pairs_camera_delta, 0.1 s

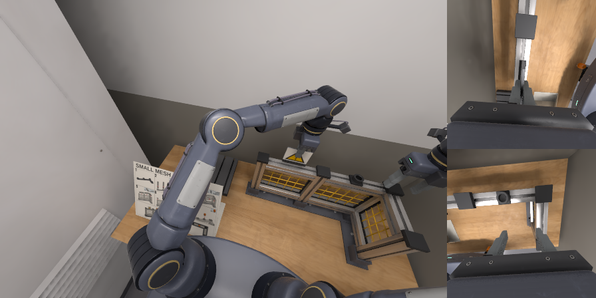R 536 112 482, 0 66 75, 96 22 -20, 60. L 286 16 610, 0 66 75, -30 71 -63, 4. Base. Camera 838, 0 -66 -75

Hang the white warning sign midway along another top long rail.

R: position x=+0 y=+0 z=+0 rotation rx=-0.1 ry=+0.0 rz=+0.0 | L: position x=+0 y=+4 z=+5 rotation rx=+0.0 ry=+0.2 rz=-0.1 grip=-4 | base forward=+0 left=+0 turn_left=+0.0
